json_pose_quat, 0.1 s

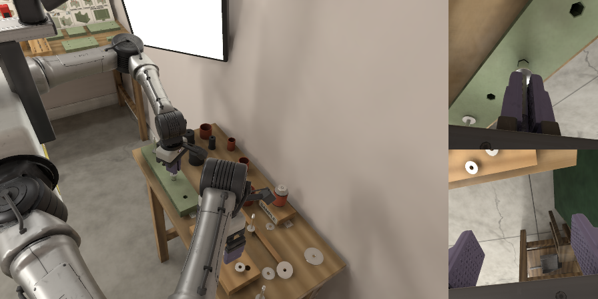R 350 -390 249, 0 0 -100, 0 -100 0, 94. L 411 -17 88, 0 0 -100, -87 -49 0, 7. Base. Camera 131 -699 842, 42 61 -67, 85 -53 6
{"right": {"position": [0.350, -0.390, 0.249], "rotation": [0.000, 1.000, 0.000, 0.000], "gripper": 0.094}, "left": {"position": [0.411, -0.017, 0.088], "rotation": [0.000, -0.863, 0.505, 0.001], "gripper": 0.007}, "base": [0.000, 0.000, 0.000]}

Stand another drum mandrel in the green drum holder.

{"left": {"position": [0.410, -0.016, 0.078], "gripper": 0.000}}
